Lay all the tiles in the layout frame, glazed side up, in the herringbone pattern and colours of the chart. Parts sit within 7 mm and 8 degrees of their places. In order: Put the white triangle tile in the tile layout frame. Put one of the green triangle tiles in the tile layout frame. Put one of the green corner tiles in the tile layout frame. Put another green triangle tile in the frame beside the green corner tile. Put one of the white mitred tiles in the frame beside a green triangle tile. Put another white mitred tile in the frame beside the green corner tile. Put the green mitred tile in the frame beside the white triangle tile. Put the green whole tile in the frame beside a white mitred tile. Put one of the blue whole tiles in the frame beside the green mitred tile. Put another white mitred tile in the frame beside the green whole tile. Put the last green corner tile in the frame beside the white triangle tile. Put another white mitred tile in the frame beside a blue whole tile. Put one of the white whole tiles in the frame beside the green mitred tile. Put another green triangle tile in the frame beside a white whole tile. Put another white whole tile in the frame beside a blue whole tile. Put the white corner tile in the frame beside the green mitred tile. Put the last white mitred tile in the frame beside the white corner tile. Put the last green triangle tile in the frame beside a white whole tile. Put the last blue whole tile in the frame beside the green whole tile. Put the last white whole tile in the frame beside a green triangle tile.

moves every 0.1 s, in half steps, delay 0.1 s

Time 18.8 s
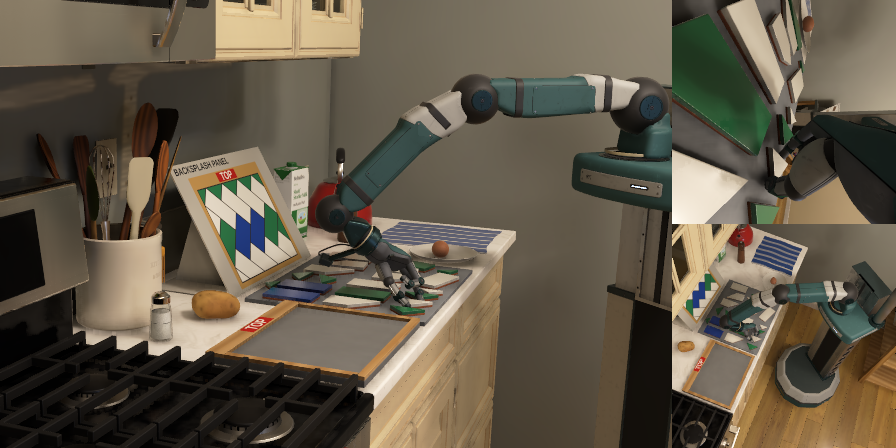C512 R542630697544579458569500573018t515524625i515570626m506544574e569529705

Rt501506499i501492498m500500498
Rt502511497i502489497m500500497
Ri502488497m500500497
R500498500m500500497
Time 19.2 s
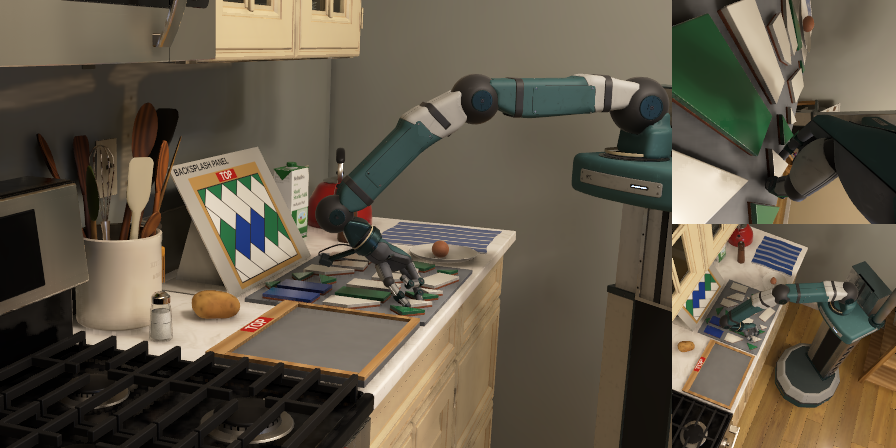C512 R542630697544579458569500573017t514524624i515568625m506544573e569529705

R498492500m500500497
R498482500t501509498i501491498m500500497
R500472498t500506499i500494499m500500497
R502468498t500505499i500495499m500500497
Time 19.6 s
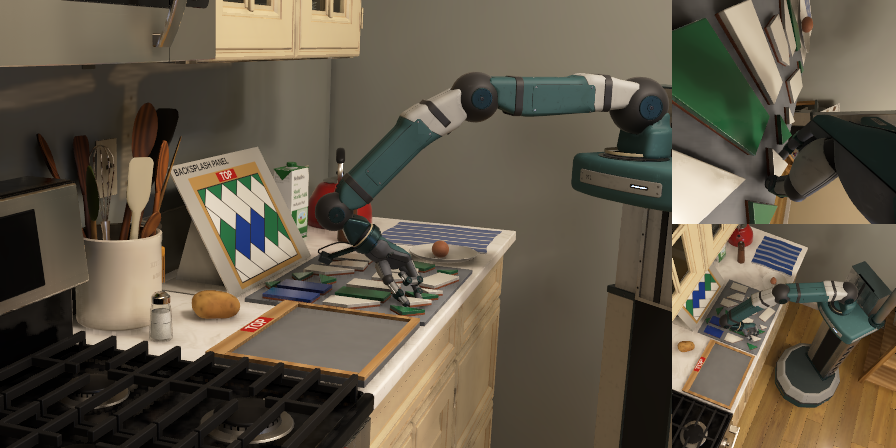C512 R542628697544579458569500573016t515525624i516568625m506544569e569527705

R500478500
R500492500
hold
hold
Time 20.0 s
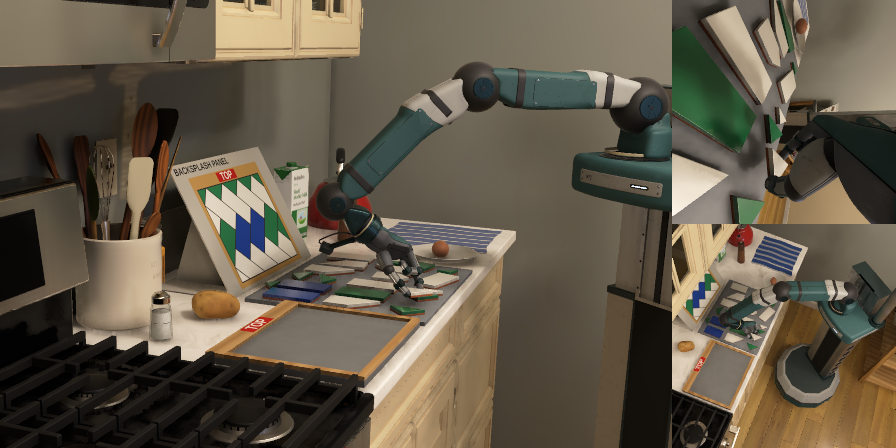C512 R542624697544579458569500573017t515525624i515568625m506544566e569523705

R494482511493498503500
R486464524484494510500
R475456547471488518500m500500501
R470458564462482527500
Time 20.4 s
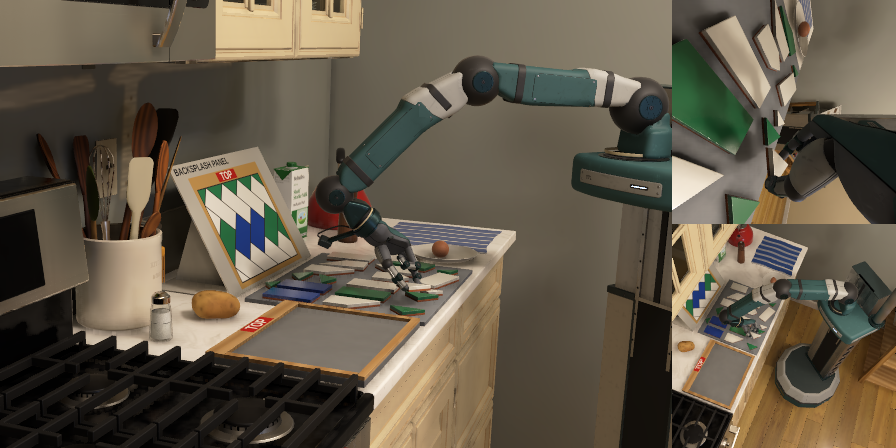C512 R540620699542578455567506574017t515525624i515568625m506544566e570518708

R476474577459476532500
R485490583460472536500
R481500582464466539500t501507499i501493499
R474500579469462542500t500508498i501492498m500501499
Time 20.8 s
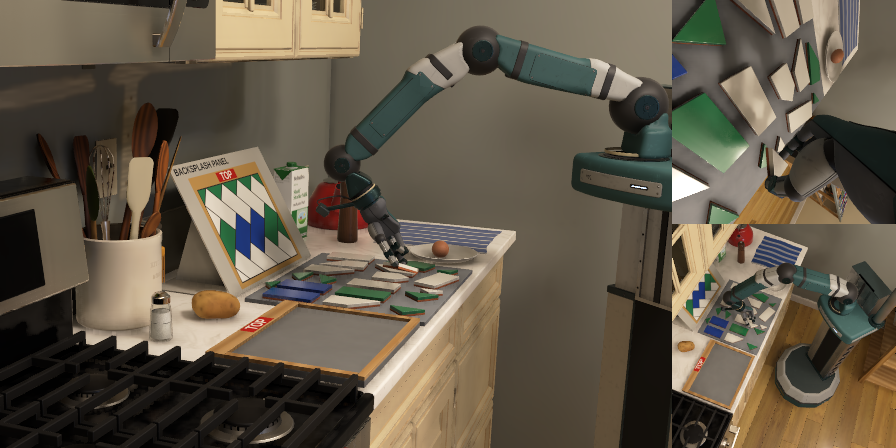C512 R535615715535571439549541576017t515525624i515568625m506544567e573504721

R470500576475458543500t500509498i501491498m500501498
R471498574481456544500t500510498i501490498m500500497
R469498574487454543500t501511498i501489498m500500498
R469498574494452542500m500500498
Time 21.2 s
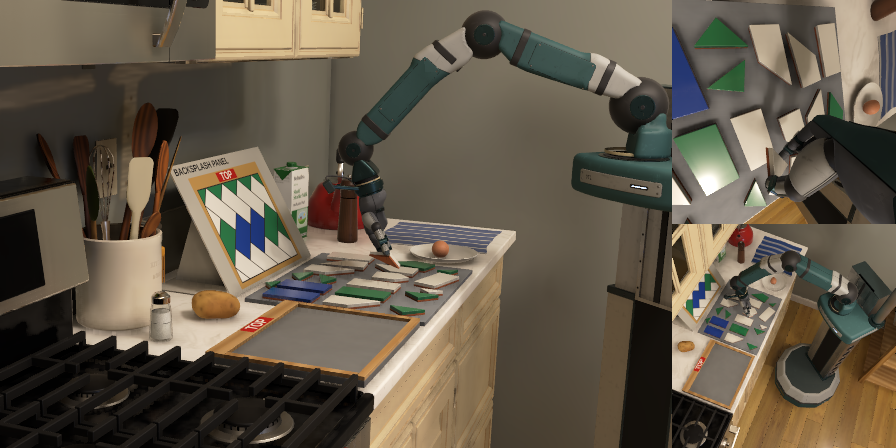C512 R529614732533569436509565575016t515525624i515568625m506545565e577497732

R469498572498448538500
R469498570503448537500
R471498568509448536500
R471498568513446536500
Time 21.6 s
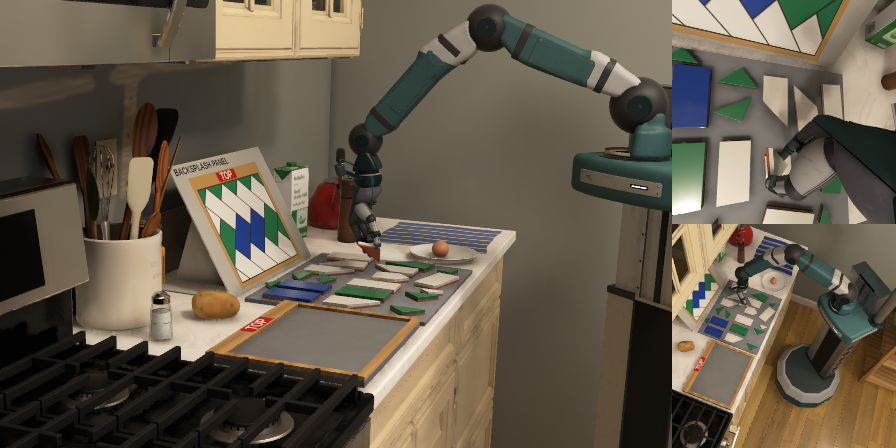C512 R523614748534577446464564568016t515525624i515568626m506545563e580494739

R471496568517446533500
R474498567522448530500
R474500565526448528500
R474504565530448527500
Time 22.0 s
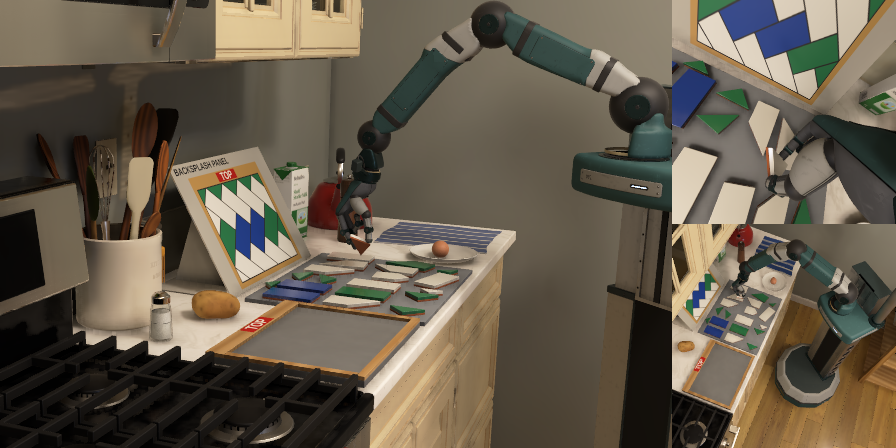C512 R517614764531590469427543553016t515525624i515568626m506545563e582493744

R476508565533450525500
R479510561535452522500
R479514561539452520500
R479516561542454518500
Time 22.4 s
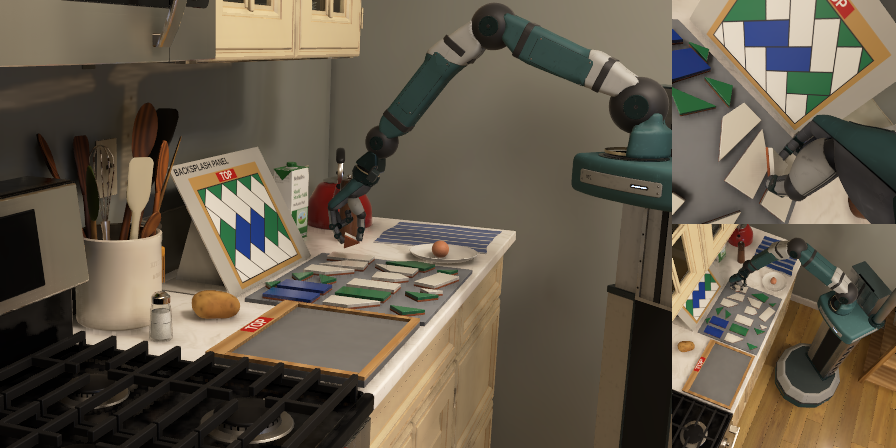C512 R511616778520598501406519529016t515525624i515568626m506545563e583494748

R479520560542458516500
R481520556542464515500
R485518544535472511500
R489514531527480506500
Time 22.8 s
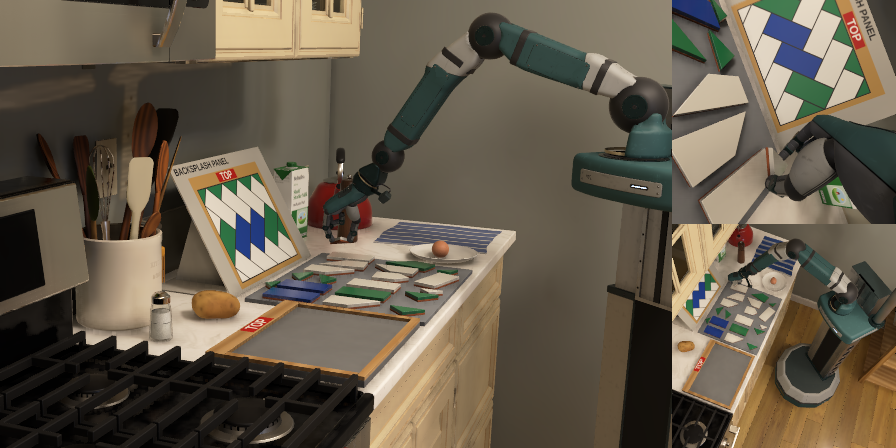C512 R506619792503594535400503502016t515525624i515568626m506545563e583499752

R496508516516488504500t500509498i501490498
Rt500505499i501494499
Rt500504499i501495499m500500502
Rm500500503
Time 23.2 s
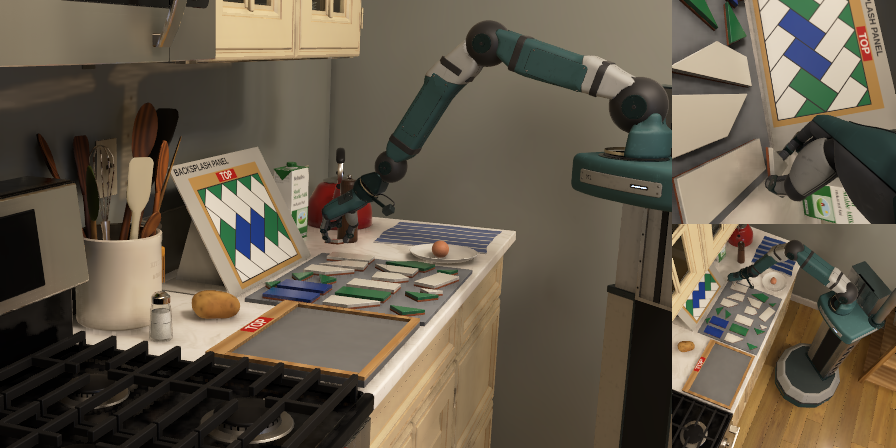C512 R504621797496588547400500492016t515525624i515568626m506545563e582502754

R502500502 B500500501
Rm500500502 B500500507
B500500517
R500500500500500500500 B500500530
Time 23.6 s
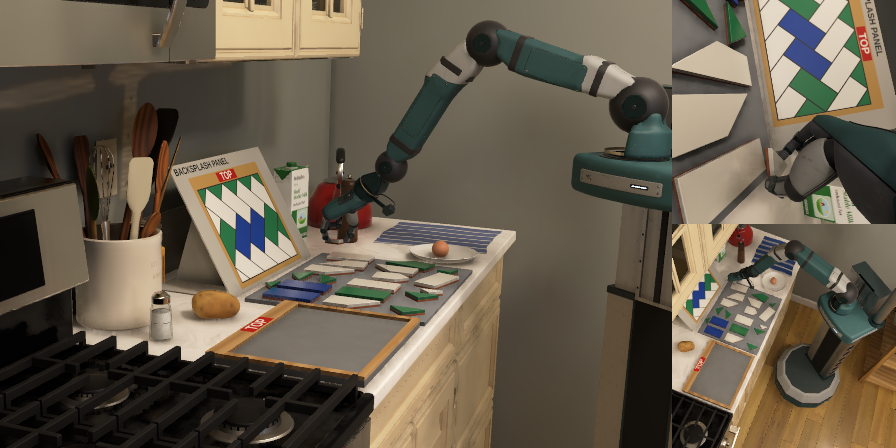C512 R504621796496588547400500492017t515524624i515568626m506544566e582502753

R498500498 B500500541
B500500552
R500498498 B500500561
R500498498 B500500568
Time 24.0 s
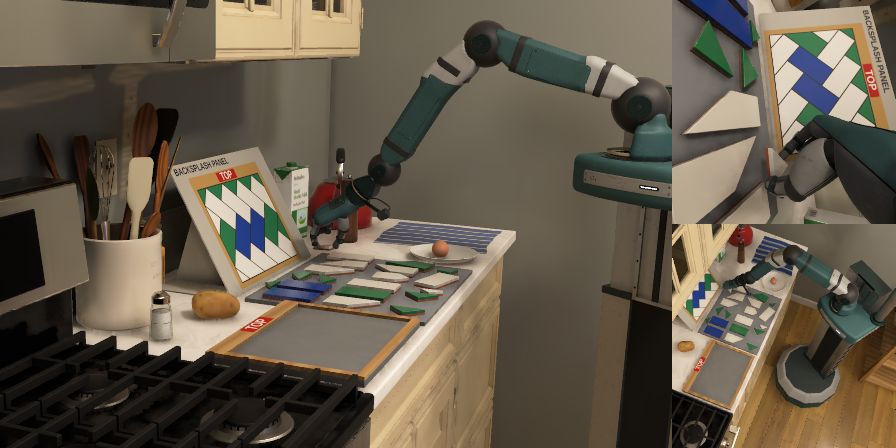C512 R497621777491588546402500480017t515524624i515568626m506544566e579503743

B500500574
R500500498 B500500578
B500500580
B500500580
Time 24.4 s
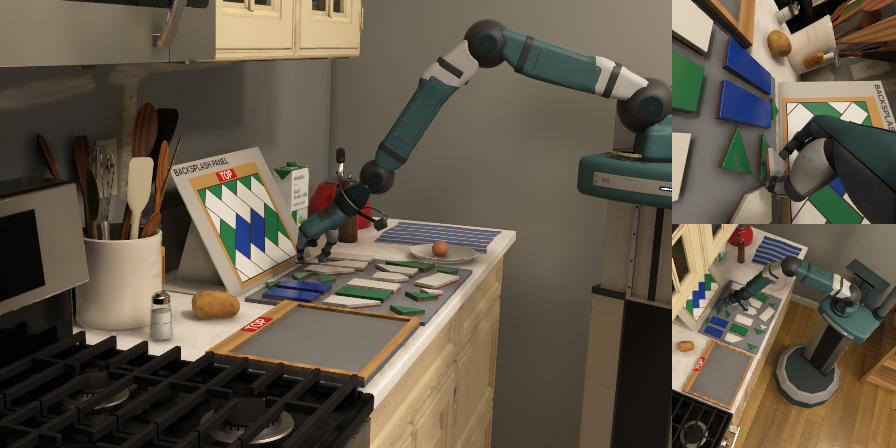C512 R490621740481588543408500460017t515524624i515568626m506544566e577502724

B500500578
B500500574
B500500569
B500500561
